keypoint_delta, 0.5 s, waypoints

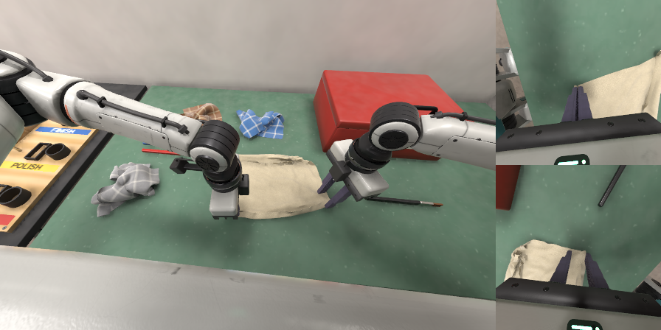R 222 450 211, -5 100 -1, 24 0 -97, 34. L -35 454 174, 5 100 0, 1 0 100, 2. Base. Head 6 54. Camera 1268, 0 81 58, 100 0 0

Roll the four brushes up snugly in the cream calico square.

R500503500502500494499500506 L500502500500500495500500504 B500500500
